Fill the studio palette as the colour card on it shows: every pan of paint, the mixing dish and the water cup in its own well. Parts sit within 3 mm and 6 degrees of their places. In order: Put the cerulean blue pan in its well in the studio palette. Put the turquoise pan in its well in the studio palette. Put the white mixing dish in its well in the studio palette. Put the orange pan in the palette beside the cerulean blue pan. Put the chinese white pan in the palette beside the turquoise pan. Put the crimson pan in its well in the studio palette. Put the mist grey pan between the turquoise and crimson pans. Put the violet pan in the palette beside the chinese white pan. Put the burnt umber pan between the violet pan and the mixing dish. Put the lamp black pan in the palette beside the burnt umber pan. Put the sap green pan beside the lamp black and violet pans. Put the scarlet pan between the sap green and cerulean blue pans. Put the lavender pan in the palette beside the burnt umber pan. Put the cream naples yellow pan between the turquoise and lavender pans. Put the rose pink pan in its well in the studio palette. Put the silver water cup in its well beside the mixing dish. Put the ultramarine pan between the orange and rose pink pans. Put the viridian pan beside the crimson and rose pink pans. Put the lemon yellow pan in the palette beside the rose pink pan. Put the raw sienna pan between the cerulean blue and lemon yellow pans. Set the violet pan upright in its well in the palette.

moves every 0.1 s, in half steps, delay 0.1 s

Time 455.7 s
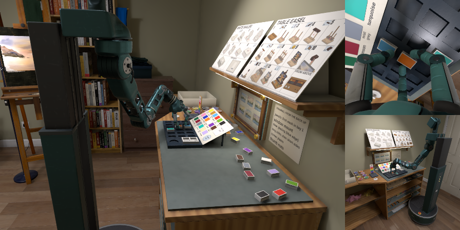C519 R515623563523597503403523489042t500471653i525514653m475515654e463593501

hold
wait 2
R500480498502500502500i502501500m498501500
R504460494506502504500
R520442480515510511500
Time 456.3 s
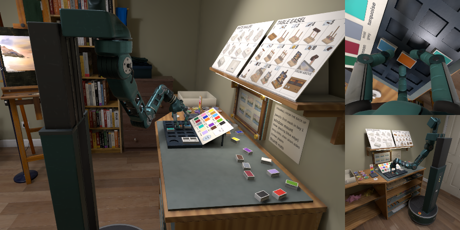C519 R515622563523597504403523489040t500471653i524514653m476514653e464593501

R537434459523518516500
R555436434519520514500
R571446417507518507500
R577458410498516498500
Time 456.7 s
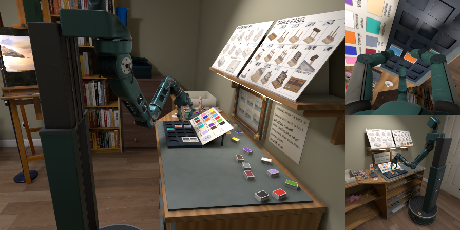C519 R522609555515598515401515502043t500471653i526515653m474515653e470592499

R580468408491516493500
R582478408485516489500
R584482408483514487500
R584488408481514486500
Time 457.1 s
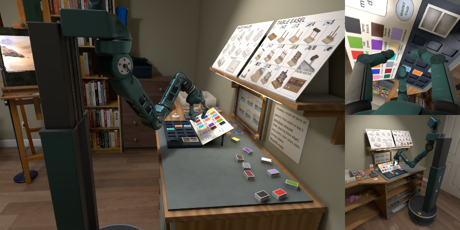C519 R540601535520598508403519513043t500471653i526515653m474515653e479592494

R584492408481514486500
R584496408481512486500
R585500411481512484500
R585506413483512485500
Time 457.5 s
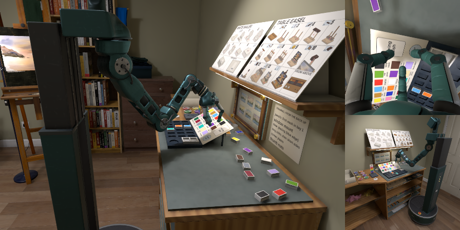C519 R558599514529595492407530519043t500470653i526515653m474515653e486591489

R587510415485512485500
R589516419487512485500
R588522423491510485500
R592530427495510488500
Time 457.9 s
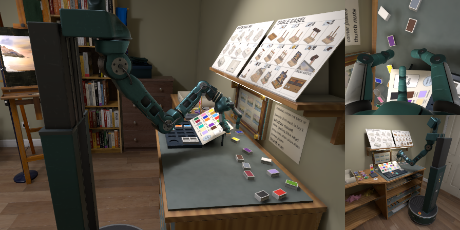C519 R578601495538590478412542523043t500470653i526515653m474515653e492590482

R594538429501510490500
R591546435509510493500
R585552445514510495500
R563546461516508499500
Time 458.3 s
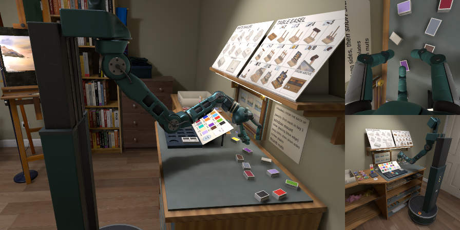C519 R598609479542588475417548530043t500471653i526515653m474515653e500586476

R538532477514504503500
R517516491
hold
R500500504
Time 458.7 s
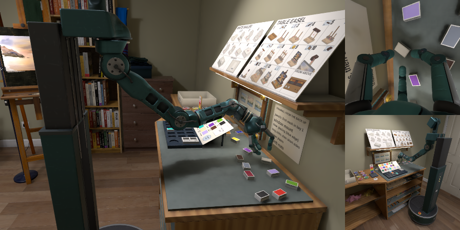C519 R608616473539590481418544537043t500471653i526515653m474515653e507581472

hold
R502502500
R510512497
R521524494
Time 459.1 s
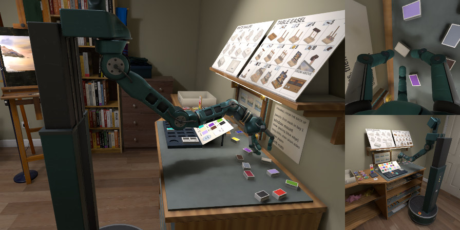C519 R608616473540590481418544537043t500471653i526515653m474515653e507581472

R525530492
R523530490
R521528492
R517524491
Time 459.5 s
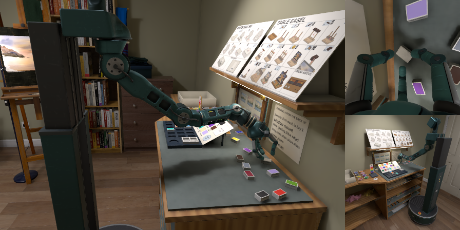C519 R612622472540590481418544537043t500471653i526515653m474515653e511576472

R513516493
R508512497
R504508498
hold
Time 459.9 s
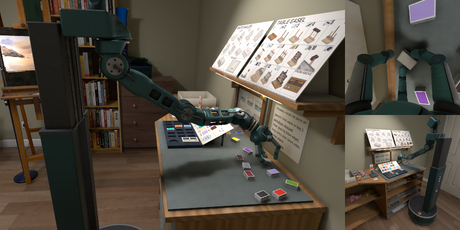C519 R615626470540590481418544537043t500471653i526515653m474515653e515572472

hold
hold
Ri494496500m506496500
hold
Ri494496500
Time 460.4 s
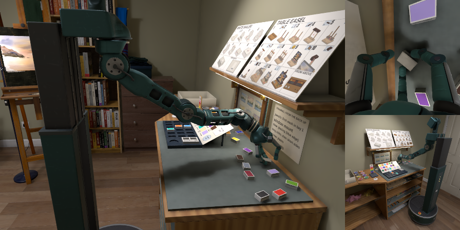C519 R616627470540590482418544537041t500471653i525514653m475514653e515572472

hold
Ri495497499m505497499
Ri493496497m507496498
Ri492495497m509495497
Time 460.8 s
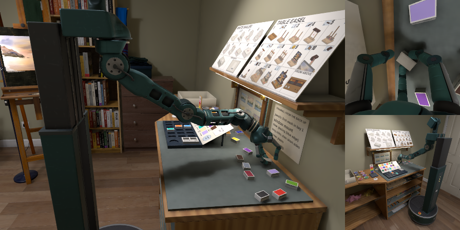C519 R616627470540590481418544537035t500470653i521512654m479512653e515572472

Ri492495496m510494496
hold
Ri491495496
hold
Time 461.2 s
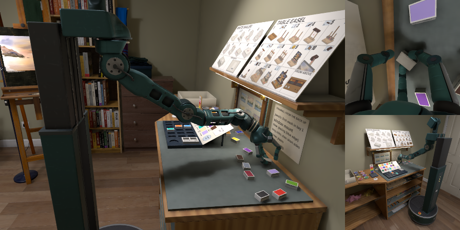C519 R616627470540590481418544537034t500471653i520512653m480511653e515572472

hold
R500482500
R500468500500500498500
R498462504497500492500
R489462507493500483500
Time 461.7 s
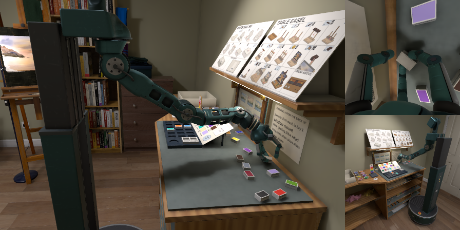C519 R616623470540590482418544537034t500471653i520512653m480511653e514573472

R475452516490500471500
R458446527489500463500
R434442543493498463500
R417444558501496468500
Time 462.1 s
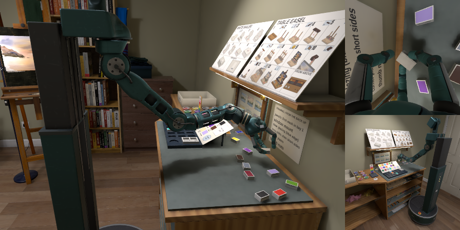C519 R611613474557579476429561534034t500471653i520512653m480511653e503585473

R404452567508496475500
R400460572513494483500
R400470576517492491500
R399478578518490497500
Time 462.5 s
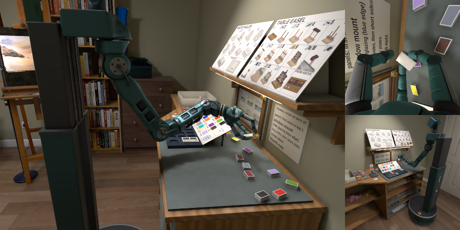C519 R592602488572567482441573535034t500471653i520512653m480511653e485597475

R401484578518488501500
R403490581518486505500
R403496583517484511500
R401500584515482513500
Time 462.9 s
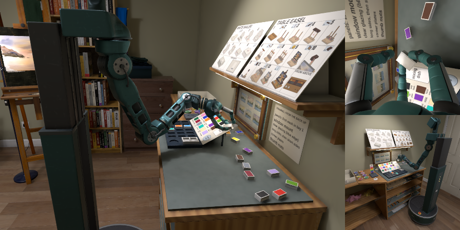C519 R570598505573568498438568539034t500471653i520512653m480511653e472602476

R401506584513478515500
R403510586511476517500
R403512586507476517500
R403518586503474516500
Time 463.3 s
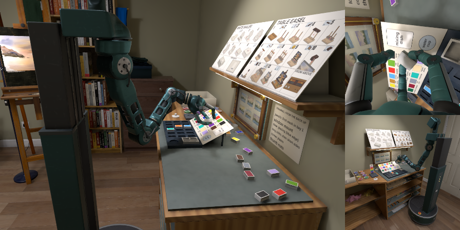C519 R549599523565575515426557534034t500471653i520512653m480511653e465604478

R405526585497474516500
R407536583491474513500
R414548575477474510500
R424558566467474505500
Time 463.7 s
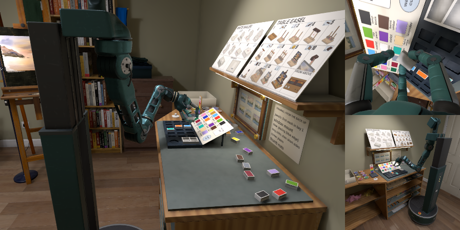C519 R528604542553581524415550518034t500471653i520512653m480511653e459604482

R450552546468480501500
R474540524472488498500
R489522509482494497500
hold
